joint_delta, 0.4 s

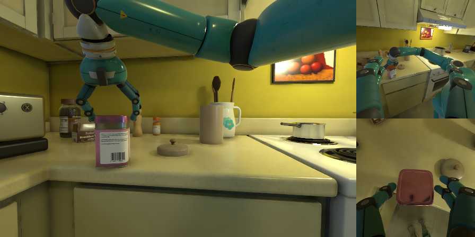R joints 103 53 -63 99 -120 103 -6, 604 -178 127, 50 -30 -81, -40 -91 9, 85, tips 0 -50 145, 12 57 147, -12 48 148. L joints 45 81 40 144 -58 47 -69, 260 114 395, 34 -94 -7, -94 -34 3, 126, tips 0 75 145, 12 -74 147, -12 -74 147. Torso joints 439. Camera 176 -56 132, 79 -61 -4, -61 -79 0

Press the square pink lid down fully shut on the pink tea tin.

R559466458434529483492503t500497500i500496500m500504499 L499499498500499500498500
